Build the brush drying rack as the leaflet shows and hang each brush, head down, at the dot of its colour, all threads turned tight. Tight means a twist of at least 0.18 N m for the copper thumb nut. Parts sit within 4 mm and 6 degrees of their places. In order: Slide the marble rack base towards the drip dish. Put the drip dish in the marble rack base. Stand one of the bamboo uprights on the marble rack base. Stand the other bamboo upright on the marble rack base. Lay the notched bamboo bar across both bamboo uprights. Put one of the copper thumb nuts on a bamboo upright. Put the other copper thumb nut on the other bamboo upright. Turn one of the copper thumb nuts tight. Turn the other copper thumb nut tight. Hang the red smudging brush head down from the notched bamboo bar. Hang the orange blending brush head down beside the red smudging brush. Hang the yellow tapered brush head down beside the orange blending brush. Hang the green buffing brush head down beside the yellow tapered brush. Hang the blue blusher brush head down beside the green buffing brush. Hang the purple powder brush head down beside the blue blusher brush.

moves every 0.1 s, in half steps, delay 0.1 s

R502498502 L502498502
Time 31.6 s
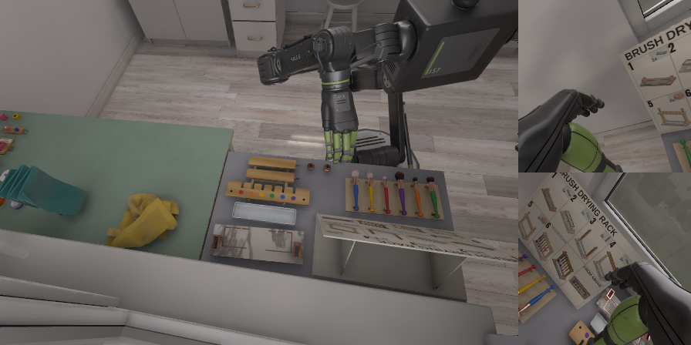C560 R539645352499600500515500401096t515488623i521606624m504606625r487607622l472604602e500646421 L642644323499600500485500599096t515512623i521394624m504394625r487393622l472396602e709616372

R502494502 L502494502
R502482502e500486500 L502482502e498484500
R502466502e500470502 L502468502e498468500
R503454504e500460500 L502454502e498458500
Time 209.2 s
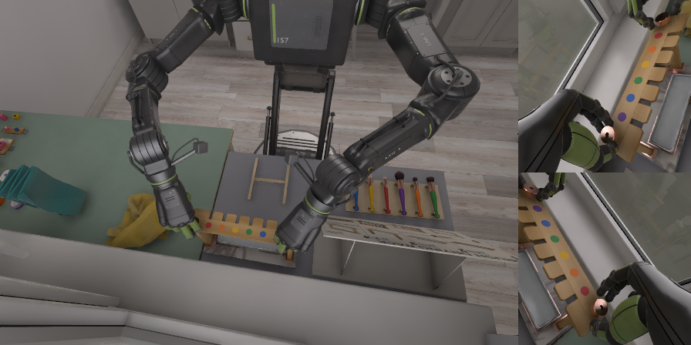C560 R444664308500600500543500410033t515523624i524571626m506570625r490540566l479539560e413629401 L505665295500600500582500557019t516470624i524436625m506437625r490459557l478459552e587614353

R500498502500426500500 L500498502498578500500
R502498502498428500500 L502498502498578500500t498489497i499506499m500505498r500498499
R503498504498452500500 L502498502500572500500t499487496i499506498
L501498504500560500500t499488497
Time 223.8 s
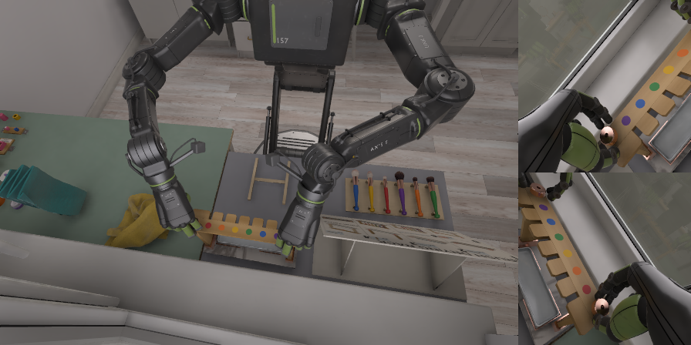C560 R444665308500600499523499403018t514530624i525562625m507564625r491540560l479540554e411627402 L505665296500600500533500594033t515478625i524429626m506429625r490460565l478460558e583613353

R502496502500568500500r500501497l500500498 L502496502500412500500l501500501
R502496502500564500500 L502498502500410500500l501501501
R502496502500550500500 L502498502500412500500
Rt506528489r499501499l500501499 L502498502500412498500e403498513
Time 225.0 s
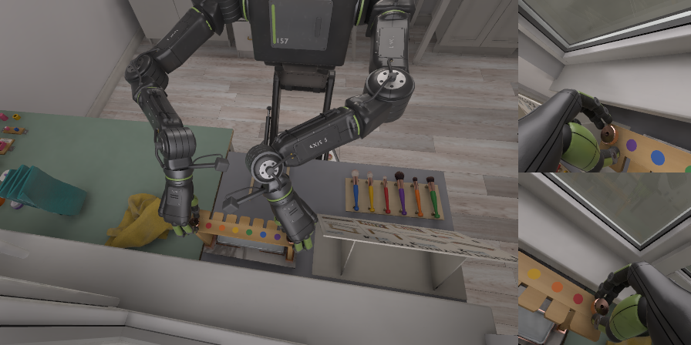C560 R443665308500600499475499403018t515530624i525563625m507563625r490542556l478542551e413627399 L505665295499600500439500580033t515478625i524429626m506429625r490460566l479461560e558612355

L502500500
hold
hold
hold
R502496502500516500500
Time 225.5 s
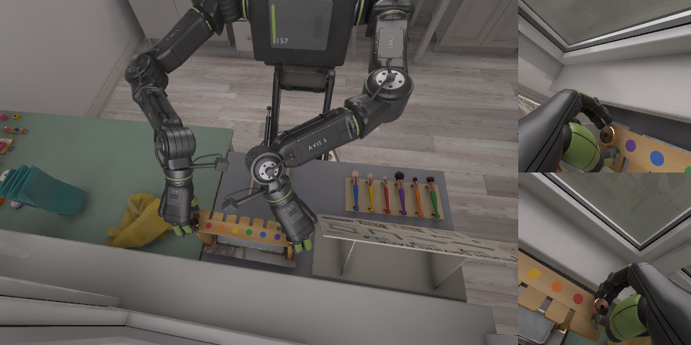C560 R443665308500600499475499403018t516530624i525563625m507563625r490542556l478542551e413627399 L505666295499600500440500580033t515478625i524429626m506429625r490460566l479461560e557612355

R502496502500534500500e517494481
R502496502500554500500
R502496502500570500500
R502496502500574500500
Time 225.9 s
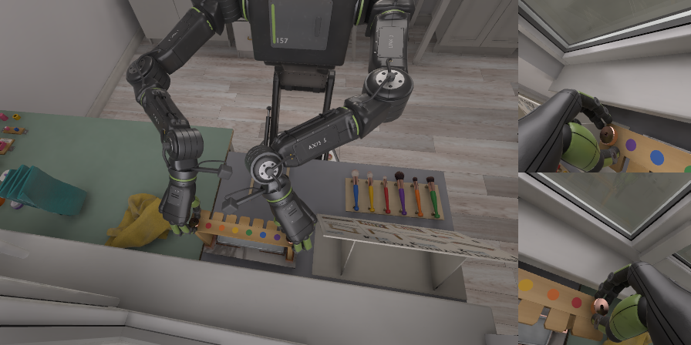C560 R443665308500600499454500411018t515530624i525563625m507563625r490542556l478542551e416626396 L505666295499600500440500580033t515478625i524429626m506429625r490460566l479461560e557612355

R502496502500568502500
R500496502500566502500e556492459
R500496502500566500500
R500496502500564500500t508528489r500501500
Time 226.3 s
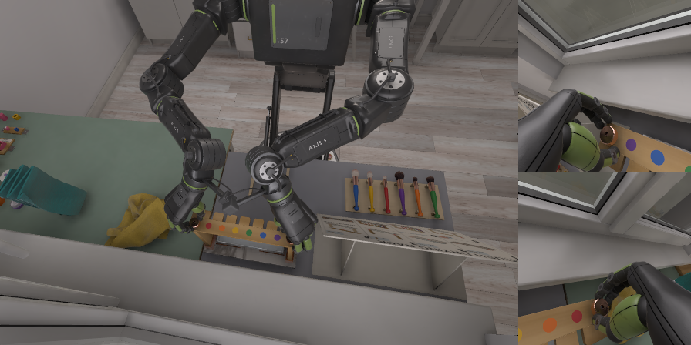C560 R444665308500600499415500447018t514530624i525562625m507563625r490542556l478542551e427626388 L505666295499600500439500580033t515478625i524429626m506429625r490460566l479461560e557612355

R501496504500556500500
R501496504500534502500
hold
R499496504500502500500t511529489i496486495 L501496504
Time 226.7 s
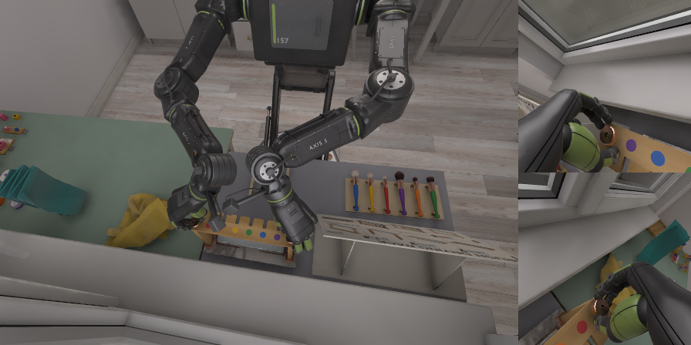C560 R444665308500600500401500483017t512530624i525562625m507564626r490543556l478542551e438625383 L505666295499600500440499580033t515478625i524429626m506429625r490460566l479461560e557612355

hold
hold
hold
R500494502t510522492i497489496m499489495 L502496502t500494500i500506500m500505500
R500492502500498500500t503508498i499496499m500496499 L504496499498500500500
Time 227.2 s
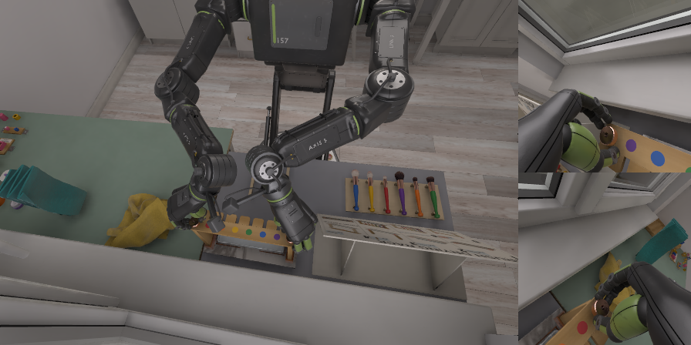C560 R444665308500600500402500482018t512530624i524562625m507564626r490543556l478542551e437625383 L505666295499600500440499580033t515477625i524429626m506429625r490460566l479461560e557612355

R501492504500486500500t500499500i500501500m500501500 Li500506500m500505500
R501494504500470500500t500497500i500503500m500503500 Lt500499500i500506500m500505500
R501496504500454500500t500496500i500505500m500505500e457500523 Li500506500m500505500
R501496504500440500500t501494500i500508500m500507500r500499502l500498504 L501496504500502498500i500506500m500505500
